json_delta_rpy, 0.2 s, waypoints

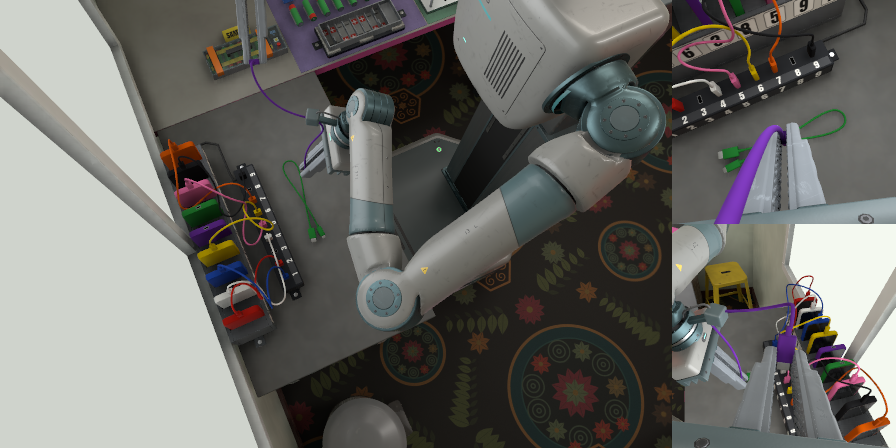R 506 -179 421, 31 77 -55, 93 -38 0, 16. L 478 -46 164, 47 -14 -87, -28 -96 0, 7. Base. Camera 609 388 1226, -12 -27 -96, -91 42 0

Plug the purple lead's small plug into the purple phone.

{"right": {"position": {"x": 49.1, "y": -26.4, "z": -23.3}, "rotation": {"roll": 0.5, "pitch": -0.4, "yaw": -7.9}, "grip": 0.00}, "left": {"position": {"x": 36.1, "y": 14.5, "z": 27.1}, "rotation": {"roll": 0.5, "pitch": 0.9, "yaw": 5.0}, "grip": 0.00}, "base": {"forward": 0.0, "left": 0.1, "turn_left": 0.0}}
